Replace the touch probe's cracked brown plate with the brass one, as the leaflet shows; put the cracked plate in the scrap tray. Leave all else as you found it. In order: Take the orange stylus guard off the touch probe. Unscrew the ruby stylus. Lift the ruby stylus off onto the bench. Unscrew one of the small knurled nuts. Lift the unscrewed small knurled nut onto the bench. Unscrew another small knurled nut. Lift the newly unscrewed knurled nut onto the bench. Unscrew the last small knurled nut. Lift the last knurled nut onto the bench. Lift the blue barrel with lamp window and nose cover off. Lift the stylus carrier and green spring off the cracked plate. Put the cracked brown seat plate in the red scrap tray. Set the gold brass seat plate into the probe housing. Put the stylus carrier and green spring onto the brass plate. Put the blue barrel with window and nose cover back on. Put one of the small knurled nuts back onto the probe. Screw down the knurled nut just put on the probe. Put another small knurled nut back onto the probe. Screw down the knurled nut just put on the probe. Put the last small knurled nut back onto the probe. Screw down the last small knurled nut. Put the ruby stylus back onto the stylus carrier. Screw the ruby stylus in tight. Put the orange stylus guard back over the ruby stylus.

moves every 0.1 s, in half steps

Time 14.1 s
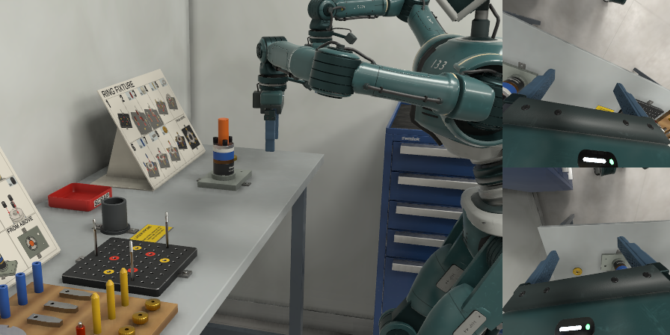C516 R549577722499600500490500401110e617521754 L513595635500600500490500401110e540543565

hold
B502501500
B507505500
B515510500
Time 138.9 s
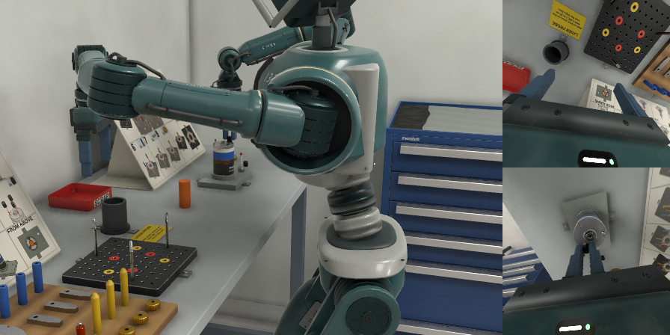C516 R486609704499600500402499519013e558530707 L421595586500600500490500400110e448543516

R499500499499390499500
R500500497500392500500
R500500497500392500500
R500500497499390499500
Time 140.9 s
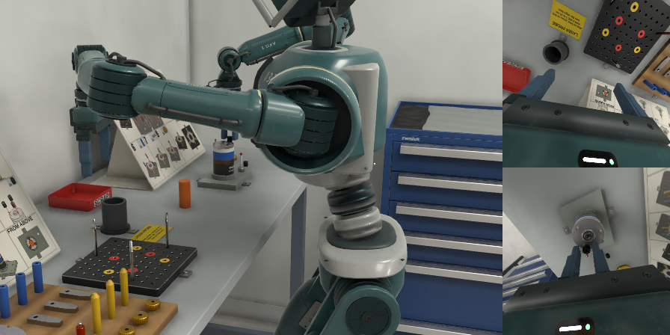C516 R486609704499600500415500552023e557530707 L421595586500600500490500400110e448543516

R500500500501606501500
R500500500500604500500
R500500500500606500500
R500500500500606500500
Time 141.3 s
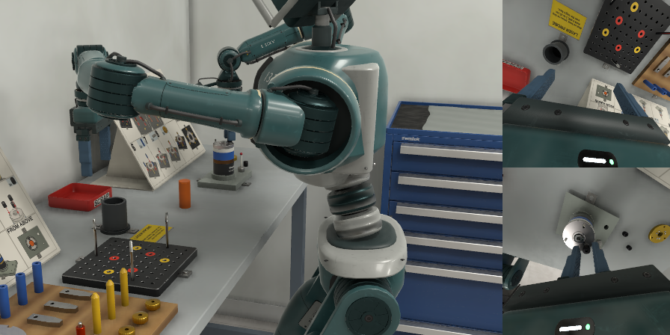C516 R486609704500600500476500597023e556527706 L421595586500600500490500400110e448543516

R500500500500604500500
R500500500500604500500
R500500500500606500500
R500500500501606501500
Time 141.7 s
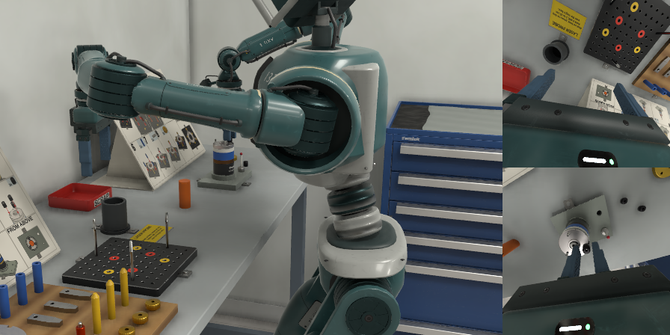C516 R486609704499600500550501587023e555523705 L421595586500600500490500400110e448543516

R500500500500606500500
R501500499500606500500
R500500500500606500500
R500500500500604500500
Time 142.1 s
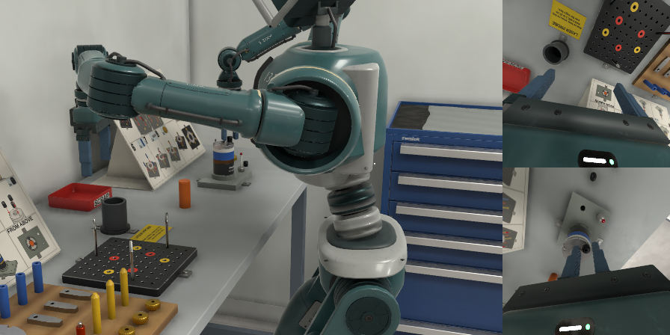C516 R486609703499600499596501527023e552519703 L421595586500600500490500400110e448543516

R500498500500604500500
R500500500500604500500
R500500500500606500500
R500500500500606500500
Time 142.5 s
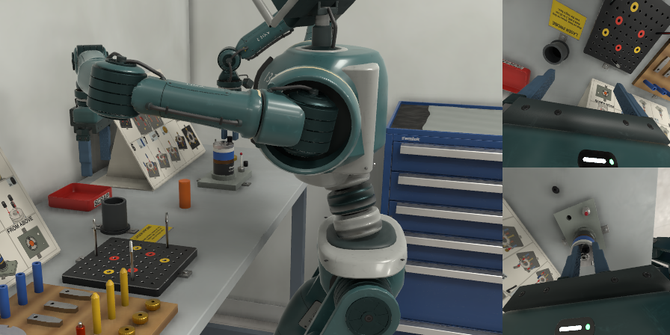C516 R486609704499600499588501452023e549513700 L421595586500600500490500400110e448543516

R501500499500606500500
R501500499500598500500
R500500500500562500500
hold
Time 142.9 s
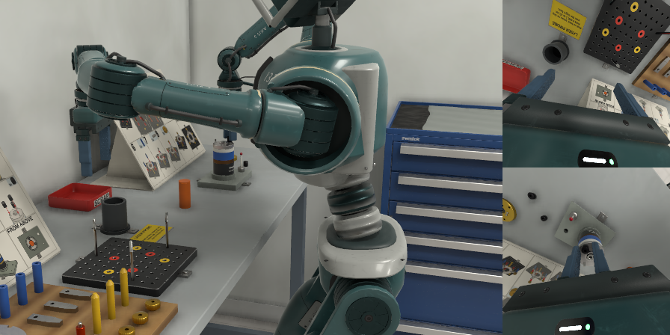C516 R486609703499600500548500412023e544507696 L421595586500600500490500400110e448543516

R500500500499504499500
hold
hold
R500500500500498500477
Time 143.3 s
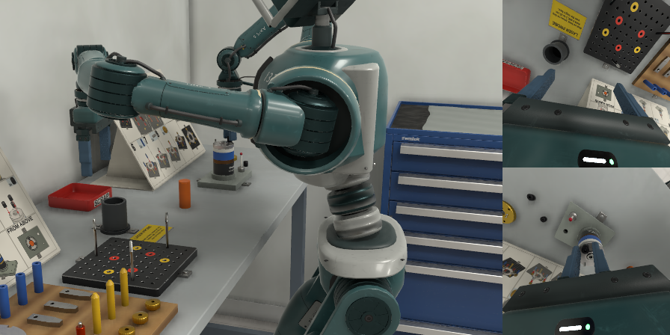C516 R486609703499600499548500412023e544507696 L421595586500600500490500400110e448543516

hold
hold
R501500499500500500500
R501500499500494500500
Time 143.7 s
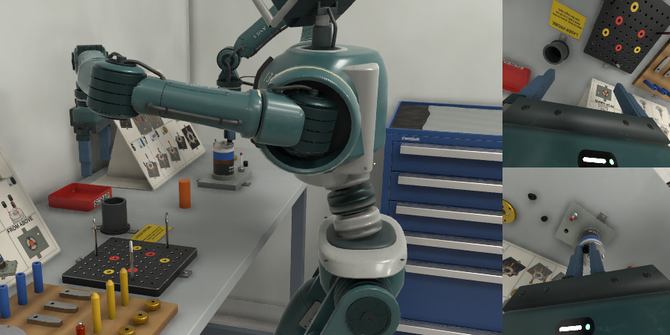C516 R486609704499600500549500413013e544507696 L421595586500600500490500400110e448543516

R501500499500458500500
R501500499500418500500
R501500499500398500500
R501500499500394500500
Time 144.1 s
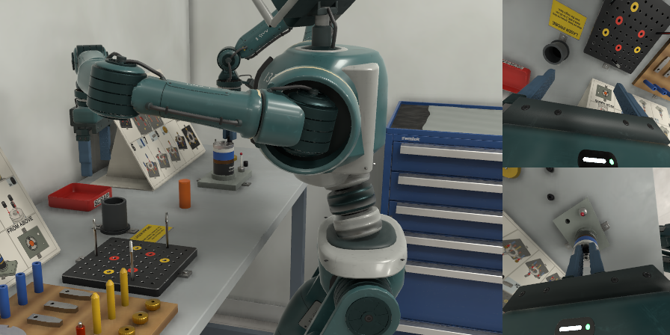C516 R486609704499600500589501454013e548511698 L421595586500600500490500400110e448543516

R501500499500394500500
R501500499500394500500
R501500499500394500500
R501500499500394500500
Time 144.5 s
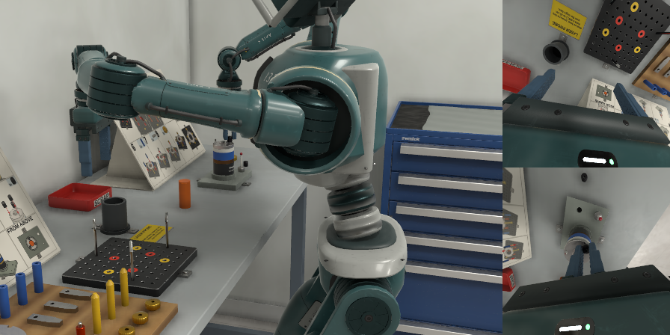C516 R486609704499600500596501529013e552517702 L421595586500600500490500400110e448543516

R501500499499396499500
R501500499499394499500
R501500499500394500500
R501500499500394500500
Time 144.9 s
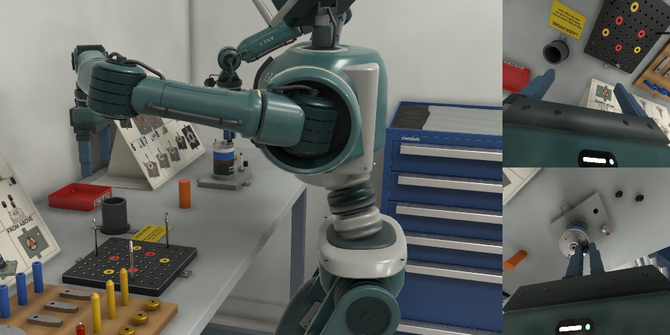C516 R486609704499600500548500588013e554522704 L421595586500600500490500400110e448543516

R501500499499396499500
R501500499499396499500
R501500499499394499500
R500500500500394500500
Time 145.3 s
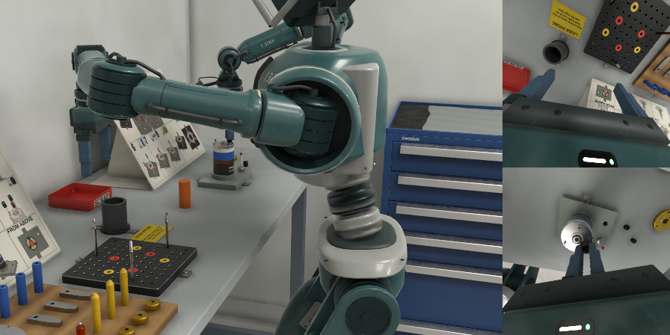C516 R486609704499600500473500596013e556526705 L421595586500600500490500400110e448543516

R500500500500394500500
R500500500499394499500
R500500500499396499500e507520507
R500500500500396500500
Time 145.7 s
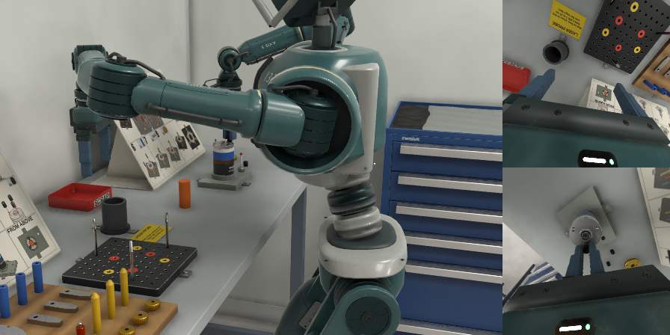C516 R486609704499600500414499551013e557529707 L421595586500600500490500400110e448543516

R500500500500394500500
R500500500499394499500
R500500500499394499500
R500500500500394500500
